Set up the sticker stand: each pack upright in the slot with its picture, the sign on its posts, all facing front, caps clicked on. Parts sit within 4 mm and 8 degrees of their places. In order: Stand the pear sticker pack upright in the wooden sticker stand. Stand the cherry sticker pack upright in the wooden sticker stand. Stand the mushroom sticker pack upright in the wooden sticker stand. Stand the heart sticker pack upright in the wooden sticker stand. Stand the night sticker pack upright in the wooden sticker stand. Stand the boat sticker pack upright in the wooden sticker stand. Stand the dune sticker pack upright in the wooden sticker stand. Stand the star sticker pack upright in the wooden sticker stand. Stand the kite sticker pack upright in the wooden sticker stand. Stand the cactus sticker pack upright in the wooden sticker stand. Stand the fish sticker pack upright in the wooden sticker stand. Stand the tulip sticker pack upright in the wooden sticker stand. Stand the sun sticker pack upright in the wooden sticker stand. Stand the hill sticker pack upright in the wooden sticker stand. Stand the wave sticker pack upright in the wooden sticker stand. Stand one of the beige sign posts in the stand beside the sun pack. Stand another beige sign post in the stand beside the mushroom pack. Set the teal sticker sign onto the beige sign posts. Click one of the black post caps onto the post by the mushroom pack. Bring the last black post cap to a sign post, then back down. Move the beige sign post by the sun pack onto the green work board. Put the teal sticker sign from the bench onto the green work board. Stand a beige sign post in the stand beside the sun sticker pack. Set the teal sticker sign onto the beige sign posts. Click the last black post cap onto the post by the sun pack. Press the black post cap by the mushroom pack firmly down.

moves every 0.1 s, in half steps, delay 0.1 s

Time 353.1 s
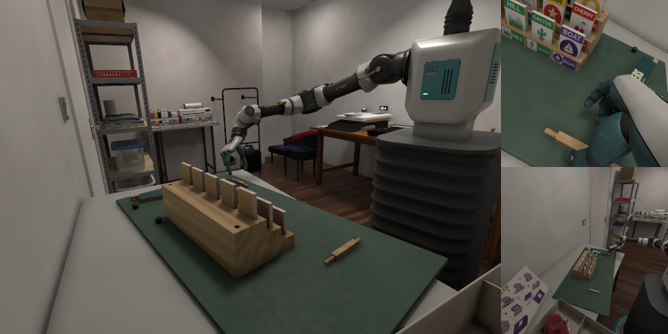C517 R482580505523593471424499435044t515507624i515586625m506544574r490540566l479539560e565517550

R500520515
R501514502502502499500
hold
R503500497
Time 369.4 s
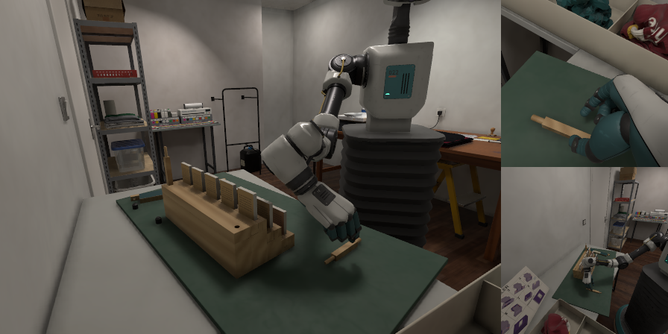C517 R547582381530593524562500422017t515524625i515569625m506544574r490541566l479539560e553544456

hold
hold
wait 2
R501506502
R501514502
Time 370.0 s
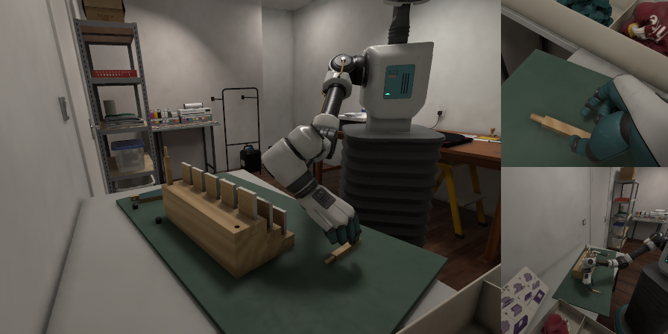C517 R547583381529593523562500421017t515524625i515569625m506544574r490541566l479539560e553544456

R501526502
R502528500498500501500
R501528502
R501522502
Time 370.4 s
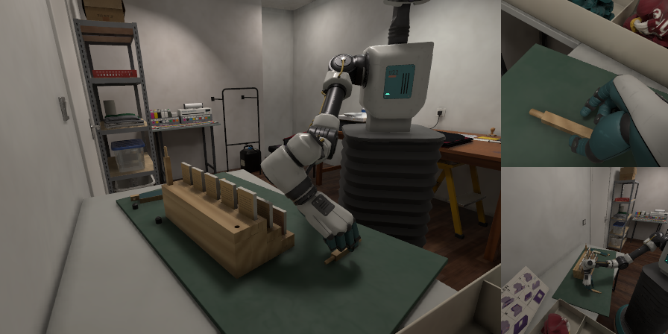C517 R546589381529593523562500421017t515524625i515569625m506544574r490541566l479539560e554544457

R501514502
R502506500
hold
hold
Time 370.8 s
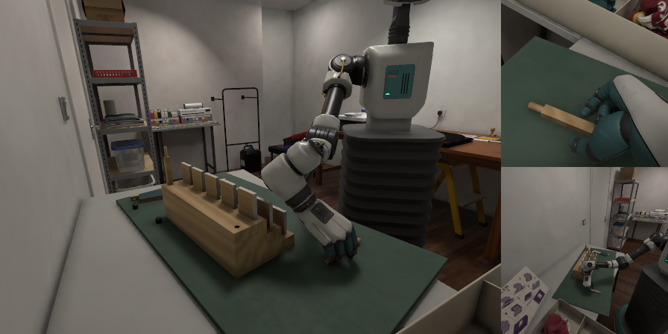C517 R546591381529593523562500421017t515524625i515569625m506544574r490541566l479539560e554544456

hold
Rt500506500i500496500
R504498501500500502500
Ri500495500
R503498503498500501500t499505500i500495500
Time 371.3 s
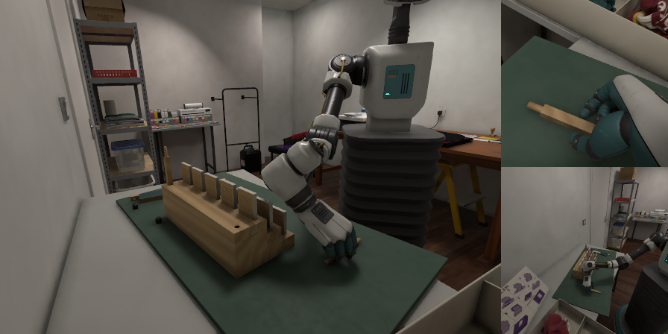C517 R546591381528593522562500421011t516528625i515565625m506544574r490541566l479539560e554544457

R503498503498500501500t499506499i500495500
R504498501497500503500t499506499i500495500
R504498501t499507499i500495500
R504496501i501495500
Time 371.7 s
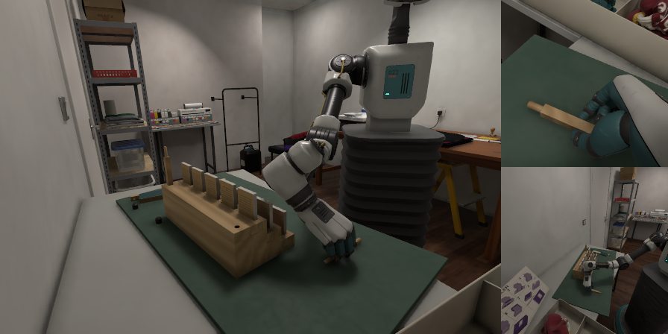C517 R546591381527594521562500421005t515532625i515560626m506544574r490541566l479539560e555545457

R501492502500500502500t500504499i501496499
R501484502t501510497i502490496m500500498r500500497l500501498
R496468501497500503500t502514495i502485494m500500497l501500497
R485452496492500506500t501509497i501491497m500500497r500500497l501500497
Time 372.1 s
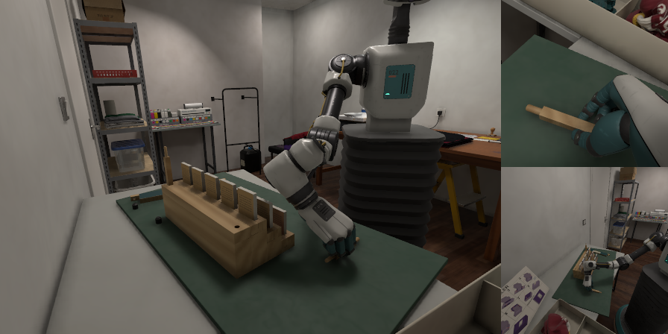C517 R546588381525595520562500421003t515534624i516558625m506544572r490541564l479539557e555546458

R466438489486498515500t501507498i501494498m500500497r500500497l501500497
R446428484479498524500m500500497r500500497
R425418479471498534500m500500497r500500497l500500498
R409414475465498541500m500500497r500500497l500500498
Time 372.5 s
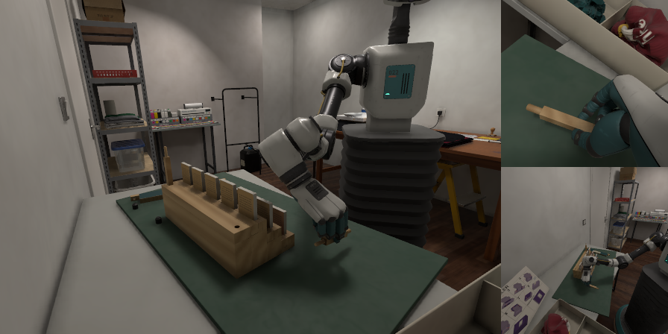C517 R536577377512599508563499422003t515533624i516559625m506544569r490540561l479539555e551544458

R400410472462498544500
R400408472459498545500m500500497r500501498l500501498
R399412474459498545500
R398414478459500547500
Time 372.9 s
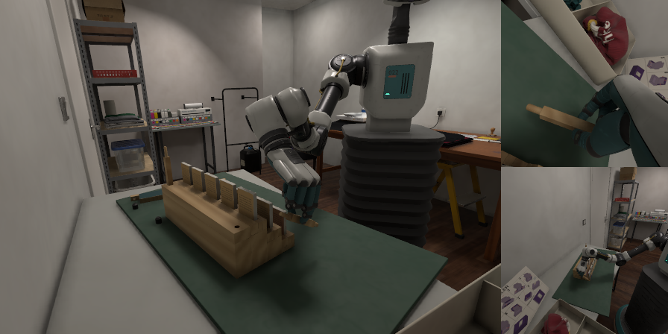C517 R515560371483597482564497424003t515533624i516559625m506544566r490541558l479540552e544540459

R395422483461504548500m500501498r499501499l500501499
R393428489461504548500
R403446498469504542500t502509497i501491497r499501499l500501499
R417460503476502537500t502511497i502490497m500500499r500501499
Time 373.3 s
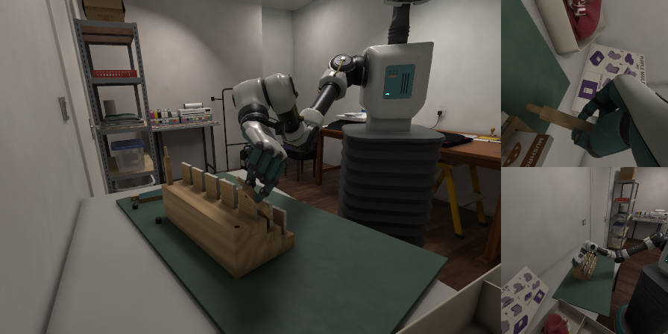C517 R493546367455580460564497423004t515533624i516559625m506545564r490542557l478541551e537538464

R445484506487502526500t501509497i501492497r500501499
R470500505494502517500t501507498i501493498
R489510503
R498508501
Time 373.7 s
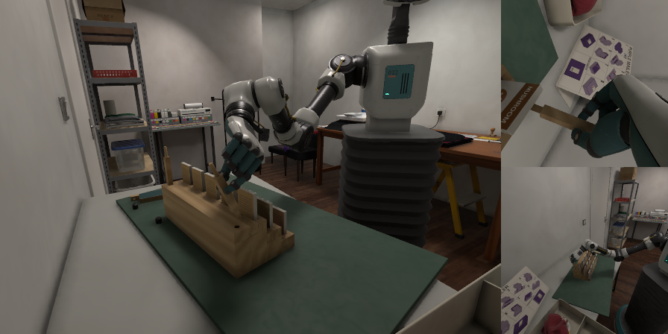C517 R484545367445571456563501422004t516534624i516559625m506545563r490543557l478542551e535539466

R501504502
hold
hold
R504496501
hold
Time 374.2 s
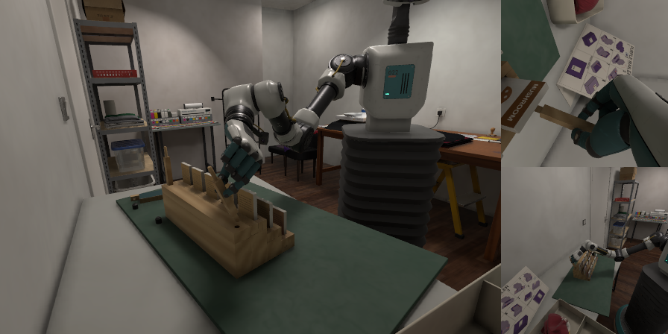C517 R484546368445571456563501422004t516534624i516559625m506545563r490543557l478542551e535539467

R504500501499498498500
R504506501497496497500
R502510500
R502510500
R500504500
